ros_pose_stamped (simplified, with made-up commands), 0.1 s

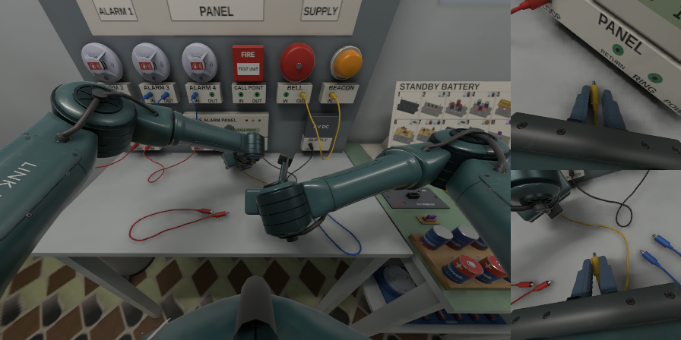R 408 -37 75, 70 0 -71, -1 -100 0, 12. L 633 80 16, 62 35 -71, 49 -87 0, 20. Base. Head 0 40. Camera 114 0 412, 77 0 -64, 0 -100 0
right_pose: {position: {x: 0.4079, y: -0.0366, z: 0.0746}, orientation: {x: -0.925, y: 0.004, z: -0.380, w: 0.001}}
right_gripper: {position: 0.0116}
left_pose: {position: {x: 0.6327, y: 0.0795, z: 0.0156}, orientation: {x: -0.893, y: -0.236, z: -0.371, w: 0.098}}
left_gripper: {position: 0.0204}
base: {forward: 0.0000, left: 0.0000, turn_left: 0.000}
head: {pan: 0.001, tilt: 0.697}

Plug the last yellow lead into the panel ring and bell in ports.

right_pose: {position: {x: 0.4080, y: -0.0365, z: 0.0746}, orientation: {x: -0.925, y: 0.003, z: -0.380, w: 0.001}}
right_gripper: {position: 0.0005}
left_pose: {position: {x: 0.6326, y: 0.0805, z: 0.0146}, orientation: {x: -0.893, y: -0.236, z: -0.370, w: 0.099}}
left_gripper: {position: 0.0002}
base: {forward: 0.0000, left: -0.0002, turn_left: 0.000}
